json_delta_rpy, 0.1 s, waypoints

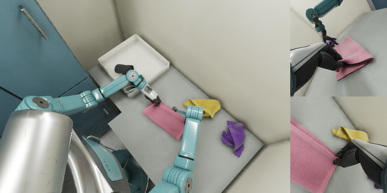R 562 -87 833, -37 -6 -93, 92 14 -37, 0, tips 15 39 125, 22 51 126, 5 49 125. L 506 114 831, 8 -32 -94, -23 91 -33, 0, tips 18 -42 124, 23 -56 126, 5 -52 126. Base. Camera 258 -181 1744, 23 37 -90, 76 -64 -7

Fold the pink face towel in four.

{"right": {"position": {"x": 7.4, "y": 1.1, "z": 1.3}, "rotation": {"roll": 0.5, "pitch": -2.8, "yaw": 0.0}, "thumb": {"thumb_x": 1.0, "thumb_y": -4.0, "thumb_z": -2.0}, "index": {"index_x": 0.0, "index_y": 11.0, "index_z": 1.0}, "middle": {"middle_x": -1.0, "middle_y": 11.0, "middle_z": 0.0}}, "left": {"position": {"x": -1.9, "y": 9.0, "z": 0.8}, "rotation": {"roll": 2.5, "pitch": 0.5, "yaw": -0.3}, "thumb": {"thumb_x": -2.0, "thumb_y": 5.0, "thumb_z": -1.0}, "index": {"index_x": -2.0, "index_y": -5.0, "index_z": -1.0}, "middle": {"middle_x": -1.0, "middle_y": -11.0, "middle_z": 0.0}}, "base": {"forward": 0.9, "left": 0.0, "turn_left": 0.0}}
